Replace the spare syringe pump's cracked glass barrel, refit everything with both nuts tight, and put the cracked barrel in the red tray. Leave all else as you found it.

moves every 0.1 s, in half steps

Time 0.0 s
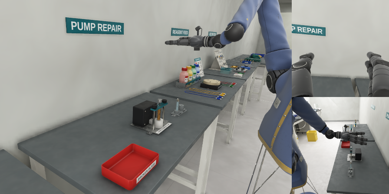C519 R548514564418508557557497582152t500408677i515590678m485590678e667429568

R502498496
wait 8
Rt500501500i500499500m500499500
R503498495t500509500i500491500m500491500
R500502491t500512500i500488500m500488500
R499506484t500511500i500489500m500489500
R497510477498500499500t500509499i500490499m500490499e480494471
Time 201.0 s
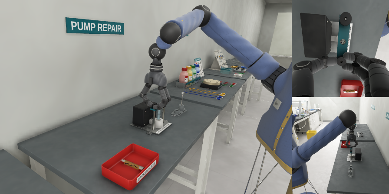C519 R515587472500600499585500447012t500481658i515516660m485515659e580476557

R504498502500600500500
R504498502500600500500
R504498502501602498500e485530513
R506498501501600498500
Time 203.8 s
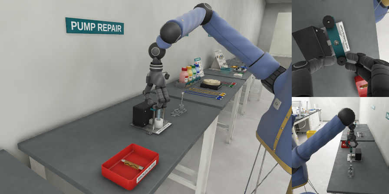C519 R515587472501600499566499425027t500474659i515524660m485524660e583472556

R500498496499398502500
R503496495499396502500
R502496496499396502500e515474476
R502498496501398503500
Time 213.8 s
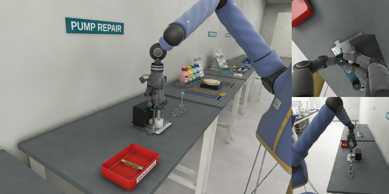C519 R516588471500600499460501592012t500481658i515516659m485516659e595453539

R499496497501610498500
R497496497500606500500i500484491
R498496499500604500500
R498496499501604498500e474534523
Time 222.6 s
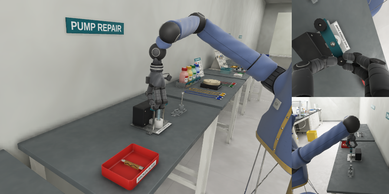C519 R515588472500600499535499406012t500482657i515515659m485516660e576484562

R503496499501590498500e522452477
R503496499502580501500e530442472
R503496499502572501500
R500496500500562500500e497504501
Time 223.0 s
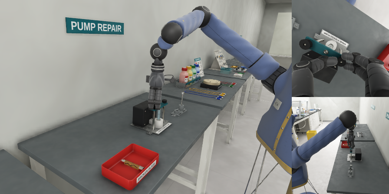C519 R516588472500600500480500402011t500482657i515511658m485518660e580476558

R497498501498554499500t500518489i500489493m500479489
R497496501501536498500
R497496501501516498500
hold
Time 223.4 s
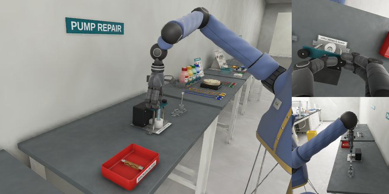C519 R517588472500600499461499408010t500482657i515510658m485519661e579478559

Ri500492495m500478488
Rt500516491i500493495m500480489
Rt500507496i500497498m500490496
Rt500499500i500501500m500499500
Rt500498500i500502500m500501500
Rt500497500i500502500m500502500
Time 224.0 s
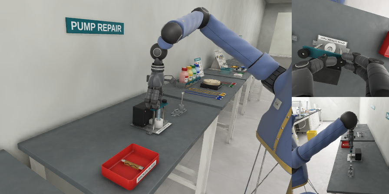C519 R517588472500600499461499408015t500479657i515512659m485521661e579478559

Rt500497500i500503500m500503500
Rt500494500i500511500m500505499
Rt500496501i500513501m500505499
Ri500513501m500502499
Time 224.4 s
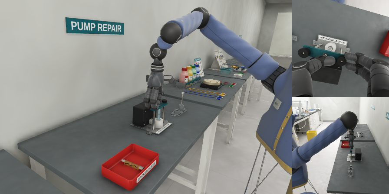C519 R516588472500600499460500408027t500474658i515523659m485525660e579478559

Ri500509501
Ri500501501m500498500
Ri500498500
Ri500496500m500499500
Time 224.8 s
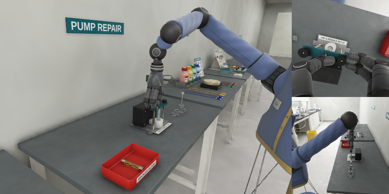C519 R516588472500600499460500408029t500474658i515526660m485524660e579478559

hold
hold
R501486498e507488494
R503474499e516472490
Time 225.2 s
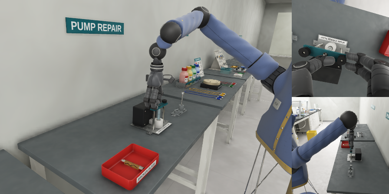C519 R516587472501600499460500408028t500474658i515524660m485524660e580477559

R503460497e525460485
R504454500e525464489
R509458513500498500500e523476506
R521470532500494500500
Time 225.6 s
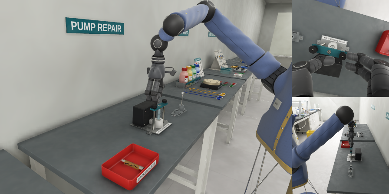C519 R517578474500600499461500408028t500474658i515524660m485524660e586469557

R536482556500490500500
R547492570502486501500
R548502573502486501500e539498569
R543512564501488498500e532502559
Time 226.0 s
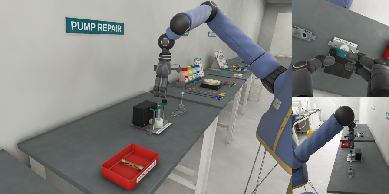C519 R526578489500600499470499405028t500474658i515524660m485524660e594467571

R529514542501492498500
R517514521
hold
hold
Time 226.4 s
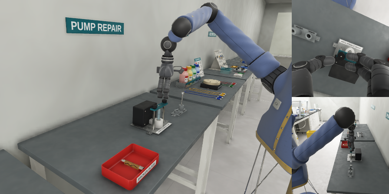C519 R529580493500600500473500404028t500474658i515524660m485524660e597468577

R503496499
hold
hold
hold
R502506496500498500500
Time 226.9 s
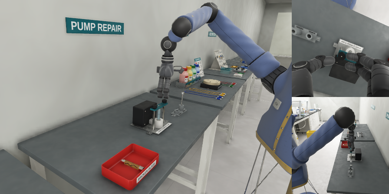C519 R530580493500600500472500404028t500474658i515524660m485524660e597468577

R502516496
R501524498
R501526498502500501500
R501522498
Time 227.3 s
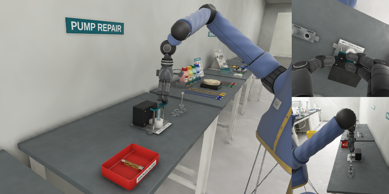C519 R529585493500600500473500404028t500474658i515524660m485524660e595471577

R502516496
R502508496
hold
hold
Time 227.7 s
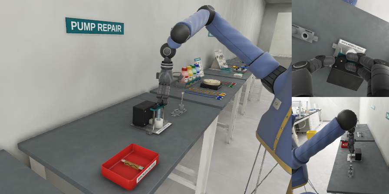C519 R529588493500600500473500404028t500474658i515524660m485524660e594472577

Rt500503500i500496500m500496500
Rt500504500i500495500m500495500
Ri500495500m500495500
Rt500504500i500495500m500495500
Ri500500499m500495500
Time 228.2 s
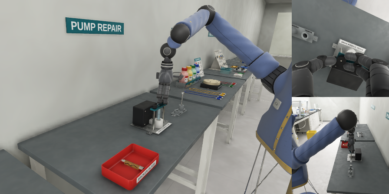C519 R529588493500600500473500404020t500478658i515520660m485520660e594472577

Rt500503500m500495500
R503498499t500499500i500499500m500499500
Rt500506496i500492497m500494497
Rt500513492i500486494m500489493
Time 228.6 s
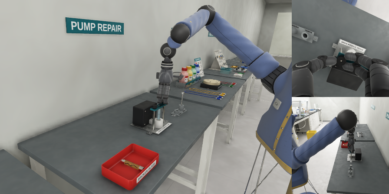C519 R529588493500600500473500404016t500480658i515519660m485517660e594472577

Rt500515491i500485493m500487492
Ri500488494
Rt500512494i500489495m500489495
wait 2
R501496498500472500500e503494497
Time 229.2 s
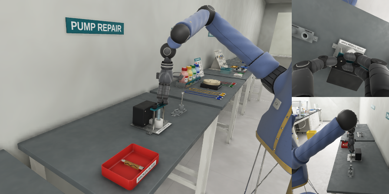C519 R529588493500600500475500403013t500481657i515518659m485515659e594472577

R501496498500442500500
R501496498500420500500t500513492i500488494m500489494e509484491
R499496497500408500500
R501496498500402500500t500514492i500485493m500490494e509480484
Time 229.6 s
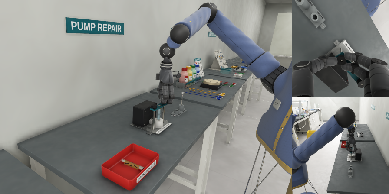C519 R529588493501600500534500406012t500482657i515518660m485513659e595468575

R501496498500402500500t500516490i500483491m500488493
R501496498501398503500t500517490i500482491e512478484
R501496498499398502500
R501494498500396500500t500516490e512476479
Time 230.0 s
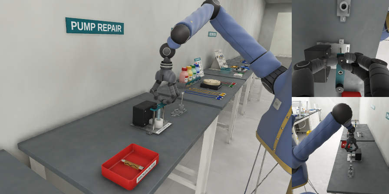C519 R529588492500600500588500453011t500482657i515518660m485513659e598464571

R501496498500396500500
R501496498501396503500e513476477
R500496500499396502500
R500496500500396500500e513476477
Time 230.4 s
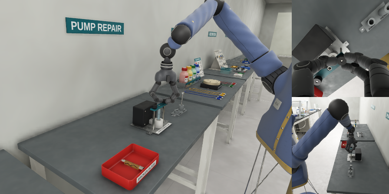C519 R529588491500600500596500526011t500482657i515518660m485513659e601458566

R500496500500398500500
R500496500500396500500e516476474
R500496500500396500500
R498496499500396500500
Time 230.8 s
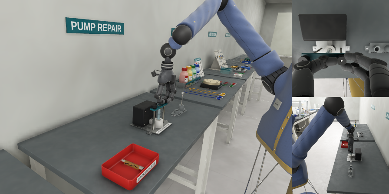C519 R530588491500600501553499585011t500482657i515518660m485513659e604453560

R498496499498396499500e515476476
R498496499498398499500
R498496499500412500500e497506507
R498496499500428500500t500512493i500486493m500490494e480532539
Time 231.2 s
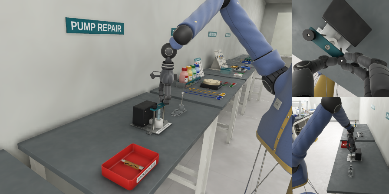C519 R530588491500600501493499600011t500482657i515518660m485513659e606449557

R496496498498458499500t500504498i500495498m500496498
Rt500499500i500501500m500501500
R497496497500498500500t500499500i500502500m500502500
Rt500498500i500503500m500503500
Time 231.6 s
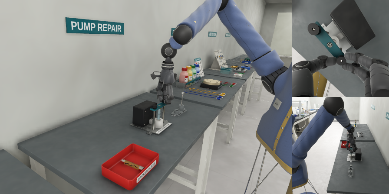C519 R530588492500600500475500597016t500480657i515520660m485515659e605452560

Rt500496500i500504500m500504500
Rt500494501i500506500m500509500
Ri500504500m500510500
Rt500498501i500501500m500509500
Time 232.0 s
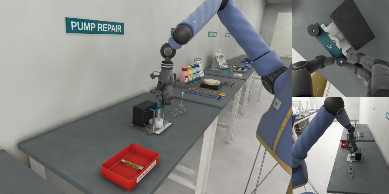C519 R529588491500600500475500597028t500474658i515525660m485524659e605452560

Rm500503500
Rm500499500
hold
Rt500505500i500496500m500497500
Rm500496501
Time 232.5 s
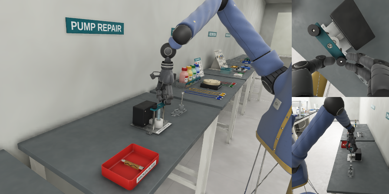C519 R529588491500600500475500597024t500476659i515522660m485524659e605452560

Ri500495500m500496501
Rt500503500i500495500m500496500
Rt500498500i500495500m500495500
Ri500495500m500495500
Rt500502498i500498499m500498499
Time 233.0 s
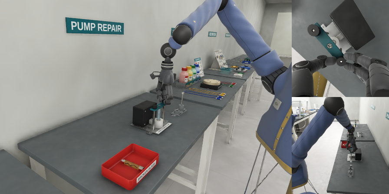C519 R529588492500600500475500597018t500477659i515517660m485519660e605452560

Rt500511494i500492495m500492495
Rt500519490i500487492m500486492
Rt500520488i500484491m500484491
R502496496500504500500t500519489i500483492m500484492e491512511
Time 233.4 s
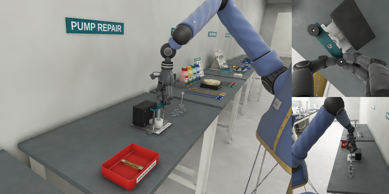C519 R530588491500600500475500597013t500481657i515516659m485517659e605452560

R500496496500526500500m500484492e472540538
R499496497500554500500e455568561
R498496499500580500500t500518489i500483491
R499496497500596500500
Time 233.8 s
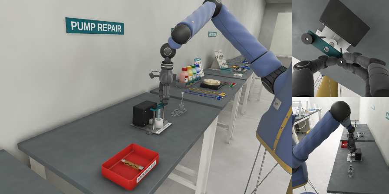C519 R529588491500600500509500600012t500482657i515515659m485517659e599462569

R499496497500604500500
R499496497500604500500
R498496499500604500500e483528514
R498496499500604500500
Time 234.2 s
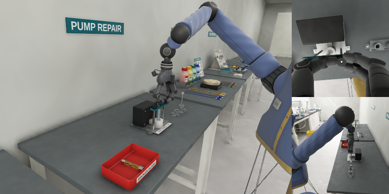C519 R529588492500600500574500567012t500482657i515515659m485517659e595468574

R500496500500606500500
R500496500500604500500e487526514
R500496500500602500500e495508502
R501496498500596500500
